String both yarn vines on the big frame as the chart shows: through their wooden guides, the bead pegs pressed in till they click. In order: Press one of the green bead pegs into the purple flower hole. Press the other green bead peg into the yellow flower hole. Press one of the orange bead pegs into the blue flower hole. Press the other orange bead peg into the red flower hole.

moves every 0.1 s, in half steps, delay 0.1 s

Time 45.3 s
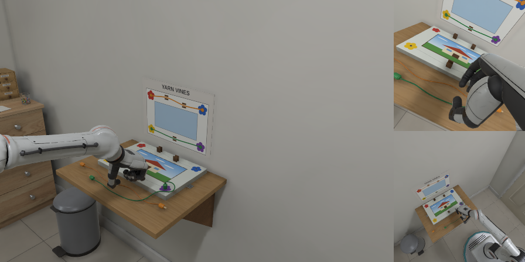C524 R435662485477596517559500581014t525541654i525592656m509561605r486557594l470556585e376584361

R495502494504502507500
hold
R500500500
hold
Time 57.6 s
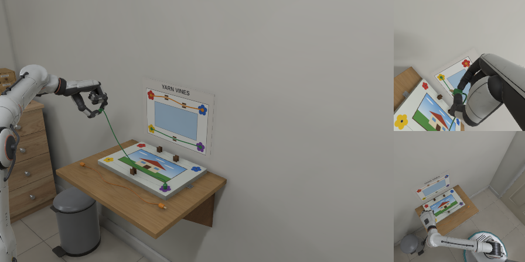C524 R403613544551585516544459580003t525548654i526580656m509564589r486561580l469559572e378589404

R500506500494504497500t501504499m500500501l501500501
R503522497486506494500
R506528495479508492500
R507540493474512489500
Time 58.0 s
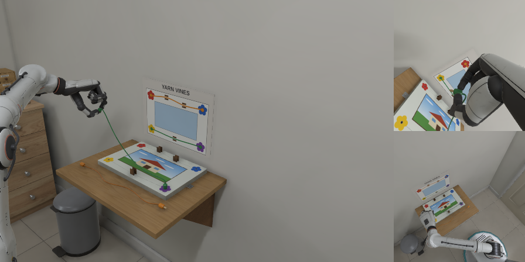C524 R403614544553584513544460580003t525548655i526581657m509564589r486561580l469559573e378590406

R510552493468514486500t501505498i501495498
R510562493465512486500t500506497i501494497
R510566493467512487500t500507497
R507562493472510487500t501508497i502493496m500500499
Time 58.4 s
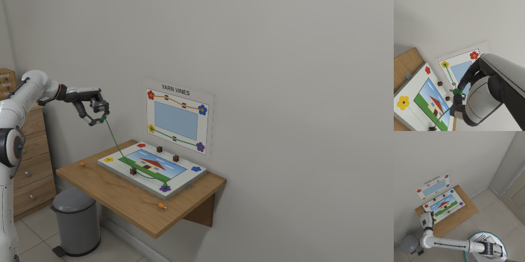C524 R405625542560579490548474584003t526548654i526581657m509564590r486561580l469559573e375596418

R504552496479508489500t501508497i501492496
R502538496485504492500l500500499
R502528496487502495500t501506498i501494497
R502512496t501504499i501496499r500501499
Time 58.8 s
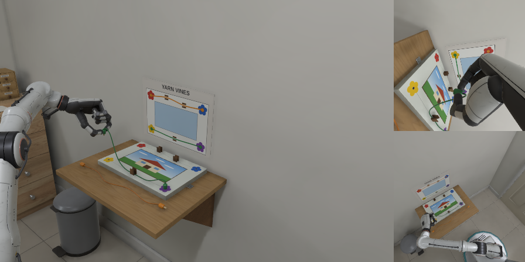C524 R407637541565571473551484584002t525548654i526580656m509564589r486561580l469559573e373602426

Rm500500501l501500500
Rr499500500l501500501
Ri500496497
R501498499
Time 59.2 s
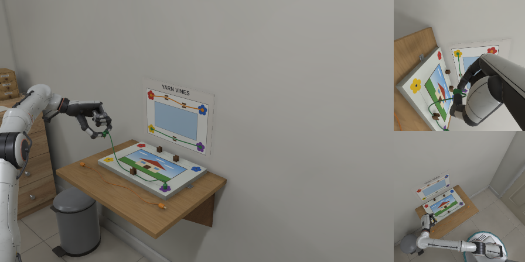C524 R407639540566569471552486584003t526548655i526581657m509564589r486562579l469559572e372602428

hold
R502498496500502500500
R502496496
hold
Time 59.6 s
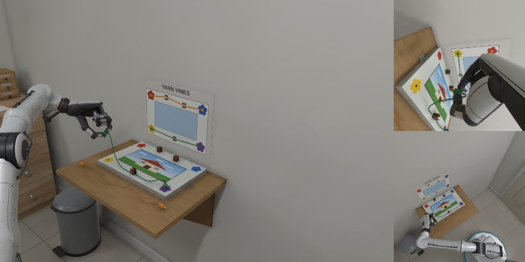C524 R407639540566569471552486584003t526548655i526581656m509564590r485561580l469559573e372603428

hold
hold
R517526509494500497500
R531552523488500492500
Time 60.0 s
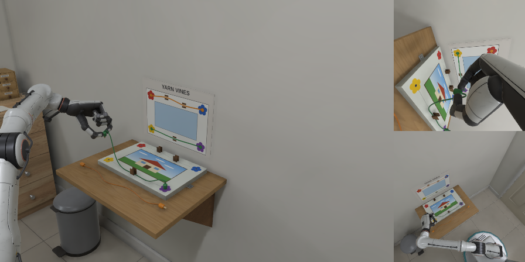C524 R407639540566569470552486584003t526548655i526581656m509564590r485561580l469559573e372603428

R538566530483500491500t500505498i501495498
R534560529485500492500t500506498i501494498
R519562518488502492500t500507497i501493497
R500562506488500492500r500500499
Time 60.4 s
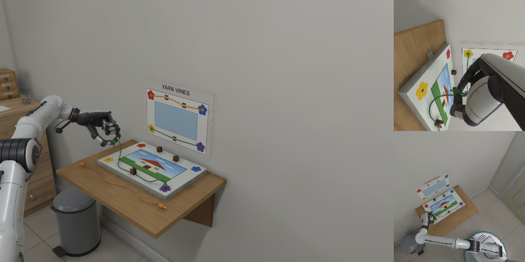C524 R415652546569561462553493585003t525548655i526581657m509564590r485561580l469559573e373611437

R480548493492498494500t501508497i502492496m500500499
R471530486496500496500t501505498i501494497l500500499
R471518483i501495498
R475518485497500500500i501494497
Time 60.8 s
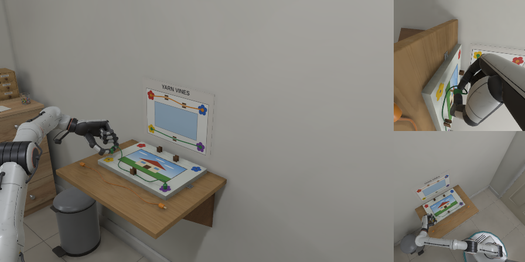C524 R411662545572556458552496585003t525548654i526581657m509564589r485561579l468559572e371616441

R486508491t501507497l501500500
R496502496t501506498
Rt500504498i500496498
Rm500500501l501500501
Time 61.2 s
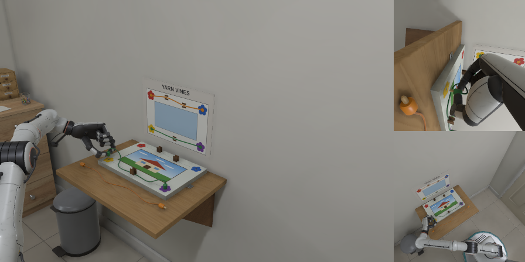C524 R408664544572555458552497585003t525548654i526581657m509564589r485561579l468559572e370615440

R500498497501500499500r500500501
R499504499497500494500
R496508501495502491500
R497508500496502493500i501496498m500499501r500500501l501499501
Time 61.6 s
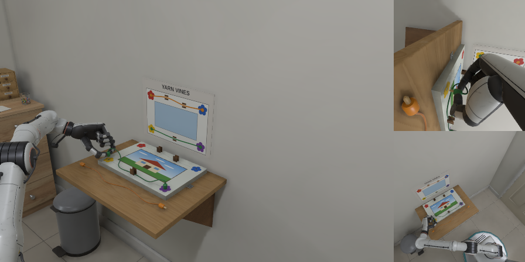C524 R408665544573553457552497585003t525548654i526581657m509564590r485561580l469559573e369616441

Rt501503499m500499502
R500500497l501500501
Rr500499501l501500501
R500502497m500500501
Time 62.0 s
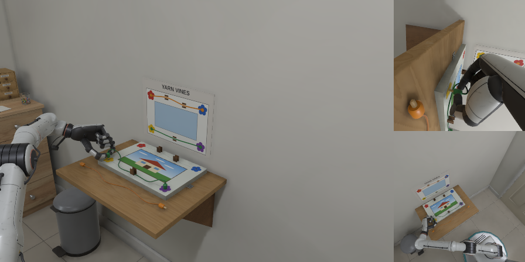C524 R408666544574551456553496585003t526548654i526581657m509563591r485561581l469558574e368618442

R500500497
R500500497
R499500499
R497500500
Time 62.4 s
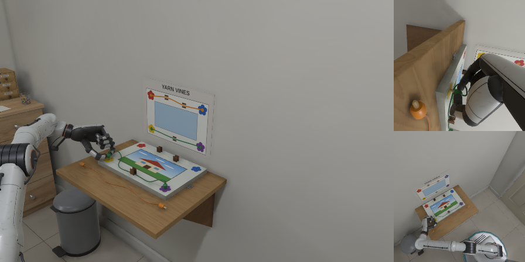C524 R408667544574551456553496585002t526548654i526580656m509563592r486560582l469558574e368618442

R497500500
hold
hold
R500498497
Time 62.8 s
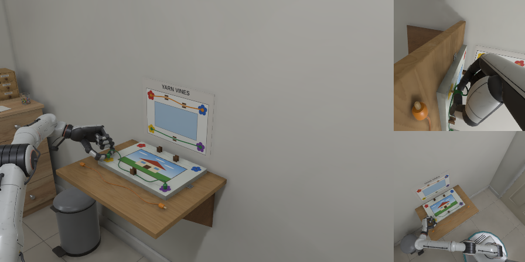C524 R407667544574551456553496585002t526548654i526580656m509563592r486560582l469558574e368619443

hold
hold
Rt500506498i501495498m500500501l501500501
Rt500510496i501492496
R500500497t501511496i502491496m500500499r500501499l500501499
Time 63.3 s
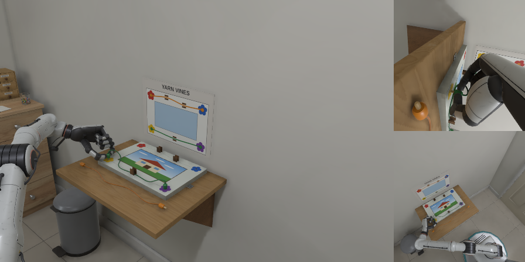C524 R407667544574551456553496585002t526548655i526580657m509563593r486560582l469558575e368619443

Ri502490495m500501497r500501498
R500500497t501511495l500501498
R500502497t501512495i501488494r500501498
R500504497t501514494i502486493m500500499
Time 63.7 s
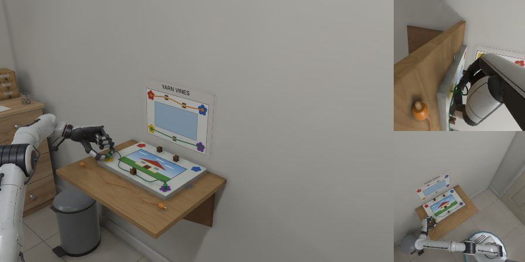C524 R407667544574551456553496585002t526549655i527580657m509564590r486561581l469559573e368619443

R500504497t502516492i503484491
R500504497t503518491i504482490
R500504497t503521489i504481488
R501504499t503523488i505479487
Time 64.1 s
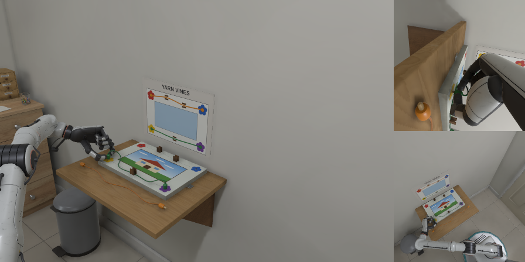C524 R407668544574551456553496585002t525549655i526580657m509564589r486561580l469559572e368619443

hold
hold
R502500496t503519491i504483490
R502498496t501507497i501493497
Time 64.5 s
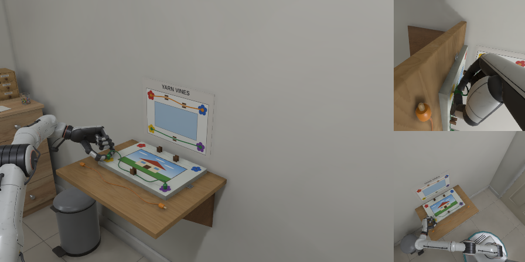C524 R407668544574551456553496585002t525549655i526580657m509564589r486561580l469559572e368619443

R500496497t499499500i499500500
R500492497t500497500i496501499
R503482497t500497500i499502500
R502474496t500497500i499503500
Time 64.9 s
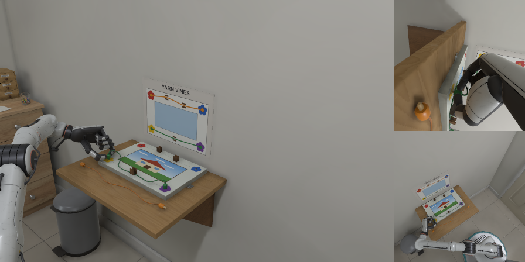C524 R407667544574551456553496585003t525548655i527581657m509564589r486561580l469559572e368619443

R500474497t500496500i498504500
R500478497t500498500i499505500m500499506r500497504l501498503
R500486497t500501500m500499508r500498504l500498504
Rm500500508r500497509l501497508
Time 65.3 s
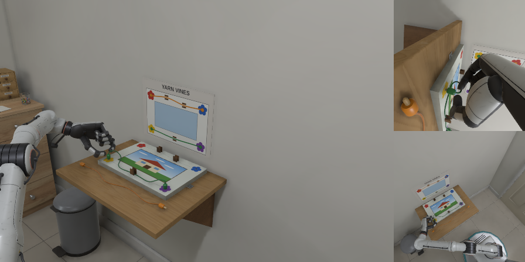C524 R407663544574551456553496585009t525545655i525586657m509563593r486559582l469558574e368618442

Ri500500499m500500508l501499505
Rm500499507r500500505
Rt499503500i500496500m500499506r500500505l501499505
R501500499t499505500i500495500
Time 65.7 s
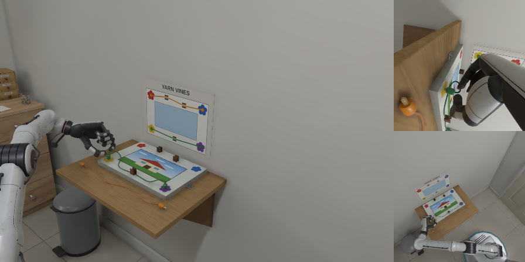C524 R407662544574551456553496585007t525547655i525587657m509562603r486558590l469556580e368618442

R501502499i501495500r500499503
R501502499t500504500i501494500
R500500497t500503500
R500502497t500503500i500495500
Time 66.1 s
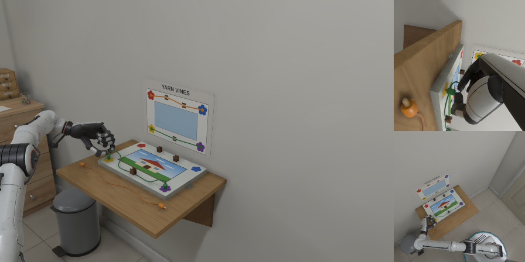C524 R407663544574551456553496585000t524552655i526580657m509562605r486557594l470555585e368618442

R500506497t500499500i500495500
R500508497t501502498i501497498m499500499r500500499l500501499
R500508497t502504498i501496497m500500498r500500497l500501498
R500510497i501495497m500500497l500501497
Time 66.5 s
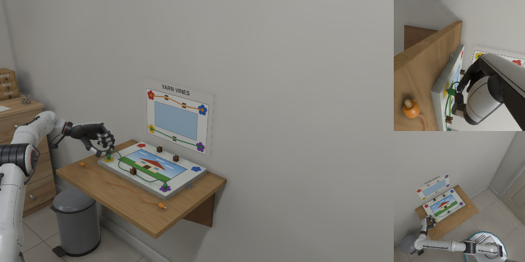C524 R407664544574551456553496585000t523552654i526578657m509562604r486557593l470555584e368618442

R502512496r500501497
R502516496i501495498m500500498
R502516496
hold
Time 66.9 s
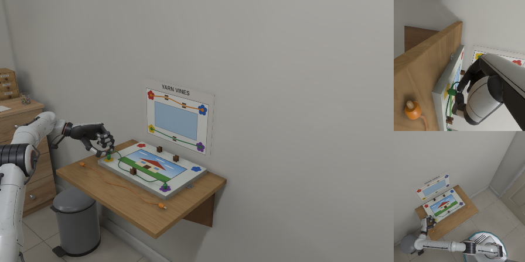C524 R407665545574551456553496585000t523553654i526578657m509562601r486558590l469556582e368619443

R503510494
hold
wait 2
R502510493
hold
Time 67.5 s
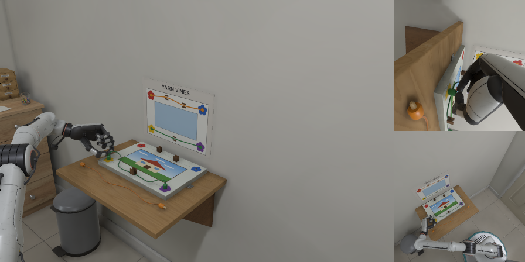C524 R407665545574551457553496585000t523553654i526578657m509562601r486558590l469556582e368619443

R503512494
R503514494
hold
hold
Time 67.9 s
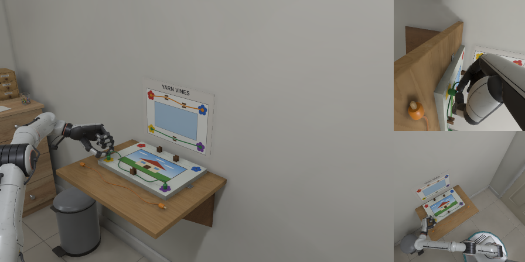C524 R407665545574551457553495585000t523553654i526578657m509562601r486558590l469556582e368619443

R503506494t501502500i500497499
R503496494t500499500i500499500
R502490496i500501500
R497480497500500500500t500498500i500502500
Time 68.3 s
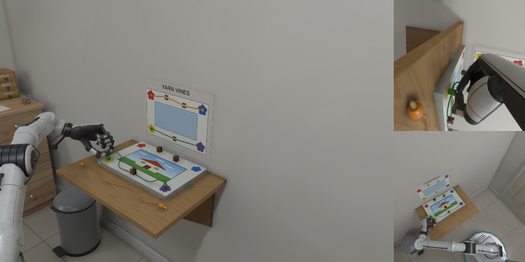C524 R407665544574551456553496585000t523553654i526577657m509562601r486558590l469556582e368619443

R479460503504500507500t500495500i499508500m500500501r500500501l500500501
R463446507511500515500t501489501i499512500m500500503r500499502l500500502
R466460498516500521500t501490501i499511500r500500503
R478484488520500528500t501494500m499500503r500500503
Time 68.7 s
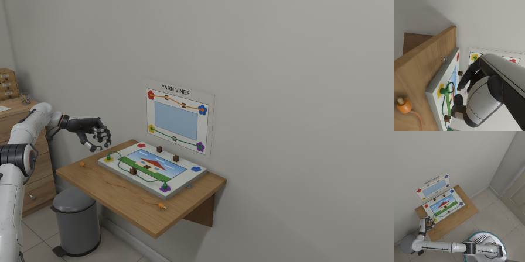C524 R402658546571556458553496585005t523547654i526585657m509562602r486558591l469556583e367619442

R487496482521500532500l501499501
R485496481521500532500
R485498481523502531500i499501499
R484498482524502532500
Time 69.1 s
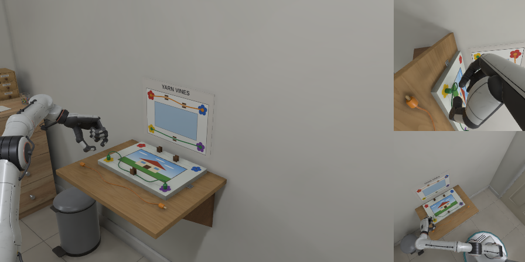C524 R397658543554578469554495584014t524541654i525591657m508562605r486557594l470555584e370608433

R485498481524500532500
R487498480523500531500
R487498480521500532500
R485500481522500534500
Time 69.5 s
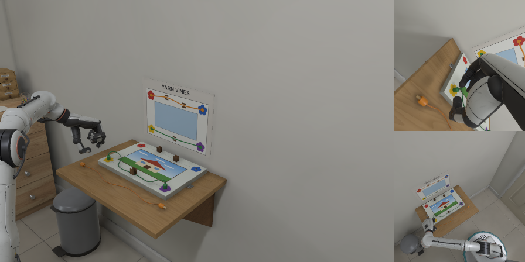C524 R392659540534593483556494583015t524541654i524592656m508562605r486557594l470555584e375597421

R485500481524500532500
R487500480523500531500
R487500480521500532500
R487502480521502532500
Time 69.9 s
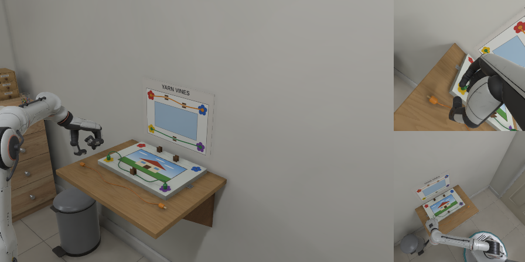C524 R388659538514599497557494582015t524541654i524592656m508562605r486557594l470555584e379590407

R485504481521502532500
R484510482523500531500
R482526486520500528500
R482544492515500522500
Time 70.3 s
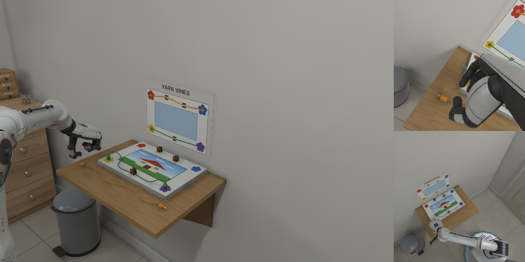C524 R382662535488598516559495580015t524541654i524592656m508562605r486557594l470555584e382586394

R484550501508500512500
R487544504504500504500
R493526501
hold
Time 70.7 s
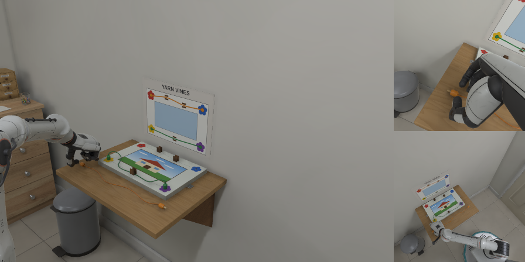C524 R379671535480596521560495580015t524541654i524592656m508562605r486557594l470555584e383585393

hold
R501498499
hold
R500504503
R495514510
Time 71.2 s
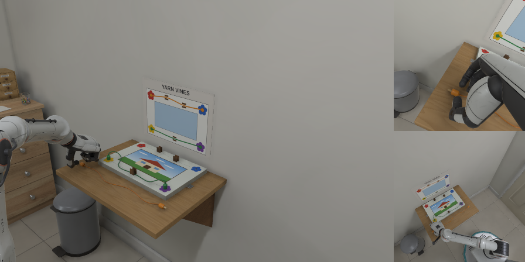C524 R379672536480596521560495580015t524541654i524592656m508562605r486557594l470555584e383585393

R494522511
R496522504
R499516499500500500500
R500510497
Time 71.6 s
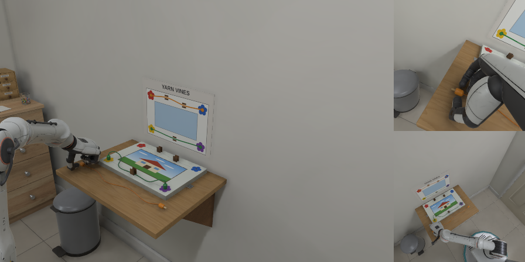C524 R378677537480596521560495580015t524541654i524592656m508562605r486557594l470555584e382586397

R497506494
R491502484
R484502477
R482500471
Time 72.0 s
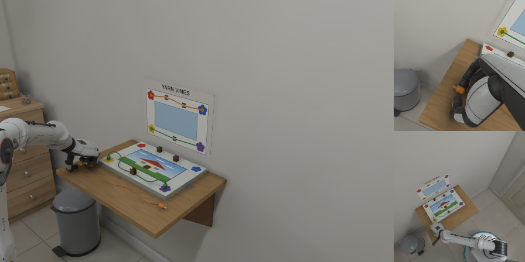C524 R376678536480596520560496580013t525543654i524592656m508562605r486557594l470555584e382586396

R480500469
R479498471t499498501
R487492480t499498502
R502482493
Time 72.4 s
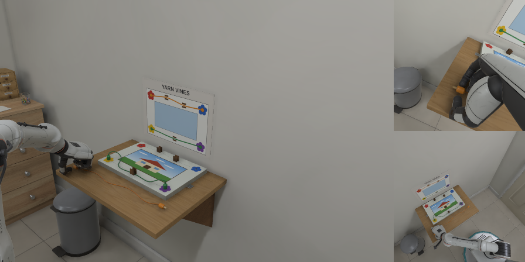C524 R372678530480596521560495580014t524542654i524592656m508562605r486557594l470555584e382585391

R513478499502500509500
R520484498509500522500t500501499
R520490495514500528500
R519492494514500528500
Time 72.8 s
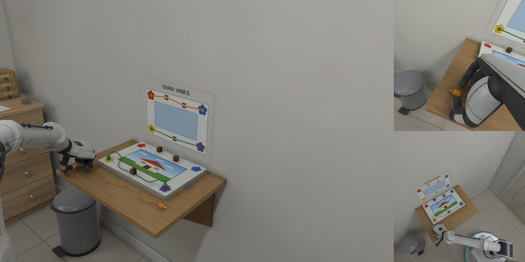C524 R374674530471592525560498580015t524541655i524592656m508562605r486557594l470555584e383584388

R517494495512500525500
R513494496508500515500
hold
hold
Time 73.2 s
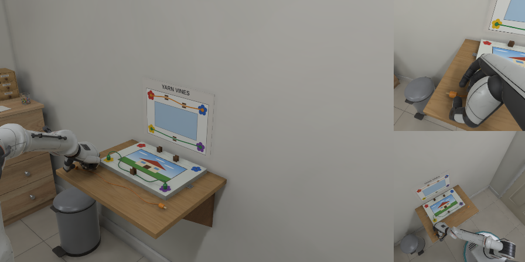C524 R376673530458585531560501580014t524541655i524592656m508562605r486557594l470555584e384584384

hold
R500500500
R496502501
R493504501501498501500
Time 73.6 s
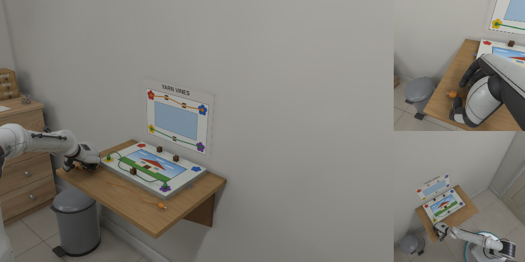C524 R376673530458585531560501580014t524541655i524592656m508562605r486557594l470555584e384584384

R491504502503496500500
R494504503501496499500
R493504501500496500500
R496506501
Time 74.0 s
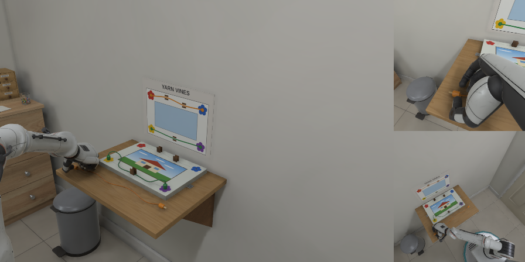C524 R374674531458585531558500581014t524541655i524592656m508562605r486557594l470555584e384584385

R497508500
R497508500
R499506499
R501502499501498499500
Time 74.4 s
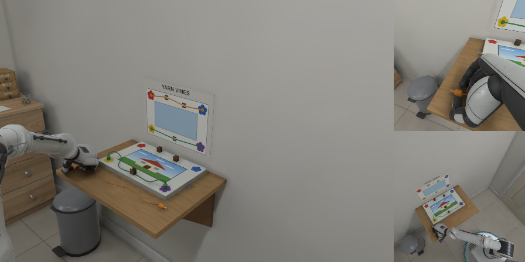C524 R373676531457585530558500582014t524541655i524592656m508562605r486557594l470555584e384584387

R501502499
R501502499
R500504497
hold
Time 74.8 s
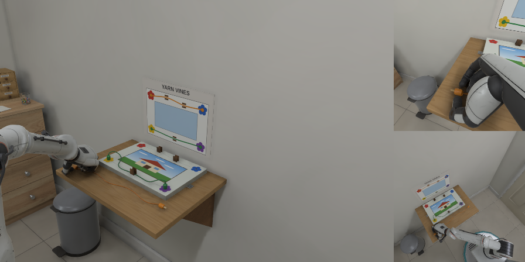C524 R373677531457585530557499582014t524541655i524592656m508562605r486557594l470555584e384584387

R501504499
R501506499
R501498499
hold
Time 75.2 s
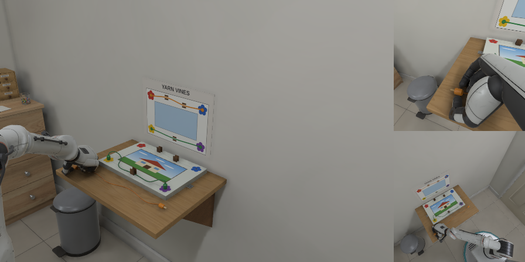C524 R373678531457585530557499582014t525542654i524592656m508562605r486557594l470555584e384584387

Rt500499501
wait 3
R500500497t500503500i500497500
R502502496t500505500i501496500
R500504494t500504500i501495500
R502504496i500495500
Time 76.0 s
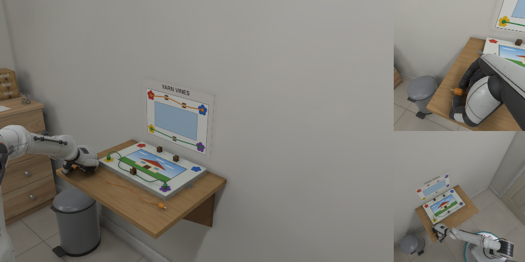C524 R373677531457585530557499582012t525543655i524591656m508562605r486557594l470555584e384584387

Rt499502500i500495500
R501504499i500495500
Rt499503500i501495500
Rt499503500i501495500
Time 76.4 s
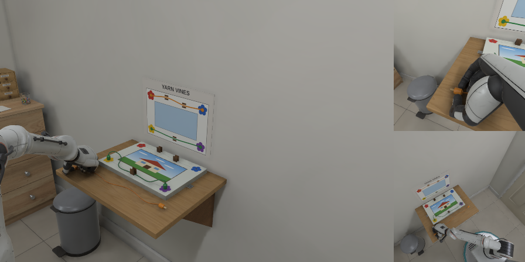C524 R373678530457585530557499582006t525546654i525586656m508561605r486557594l470555584e384584387

R501506499t499503500i500495500
Rt499501500i500499499
Rt499504498i500496497m500500497r500500497l500501497
R500506497t500507497i501493496m500500495r500500496l501501496
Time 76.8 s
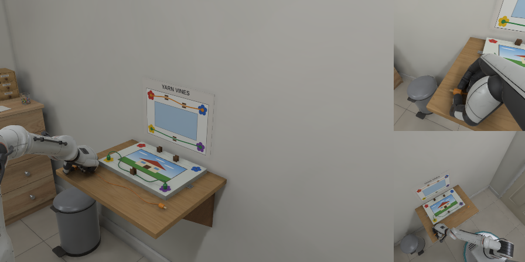C524 R373678530457585530557499582003t526547654i526582657m508561605r486557594l470555584e384584387

Rr500500496
Rt499508497i501492497m500500495r499500496l501501496
Rm500500496r499500496
Rm500500496r500500496l500501497
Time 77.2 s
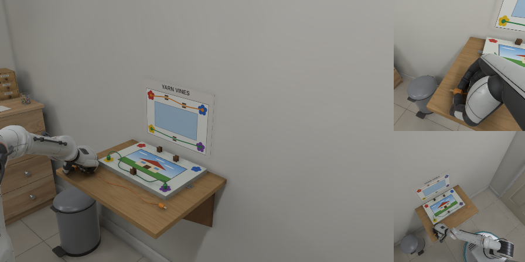C524 R373678530457585530557499582002t526548653i526581656m509562599r486557589l470556580e384584387

R501502499m500500496r500501496l500501497
R501500499m500500496r500501496l500501497
R501496499m500500496r500501496l500501497
R501488499t500508497m500501496r500501497l500501497
